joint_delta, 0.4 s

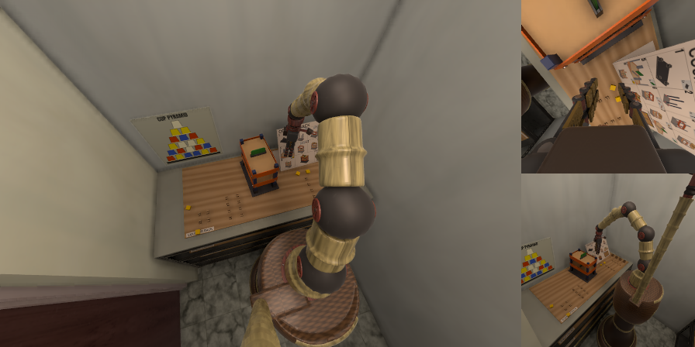R joints 15 23 28 84 1 44 -81, 624 -155 272, 0 1 -100, 91 -41 0, 42. Torso joints 397. Base. Camera 46 171 1054, 51 -14 -85, -26 -96 0

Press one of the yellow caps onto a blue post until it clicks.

R561560526476499436549500 B500500500
